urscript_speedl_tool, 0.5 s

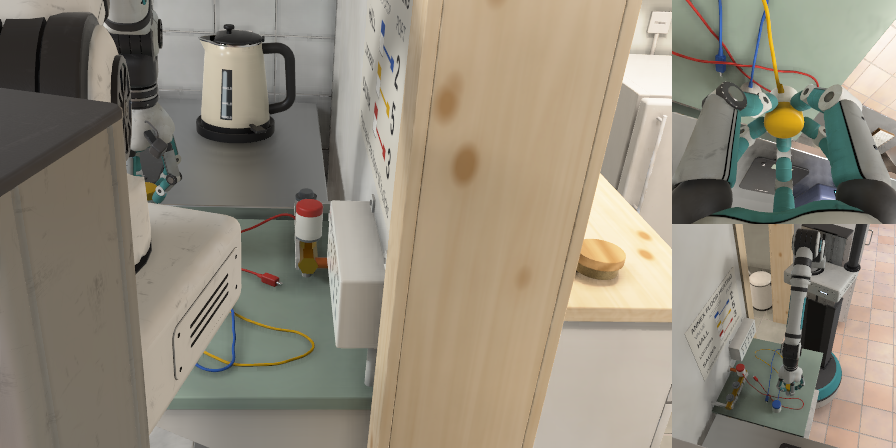R -273 500 1035, -1 100 6, -90 -4 43, 34, tips 0 -24 145, 23 -7 145, 14 21 145, -15 20 145, -24 -8 145. Base. Camera 625, 3 46 89, 100 -6 0

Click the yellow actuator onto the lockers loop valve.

speedl(in_tool([-0.216, -0.005, -0.033, -0.09, -0.10, 1.25]), a=5)
rq_move(224)
set_thumb([0.000, 0.000, 0.000])
set_index([0.000, 0.000, 0.000])
set_middle([0.000, 0.000, 0.000])
set_ring([0.000, 0.000, 0.000])
set_little([0.000, 0.000, 0.000])
set_base([0.000, 0.000, 0.000])
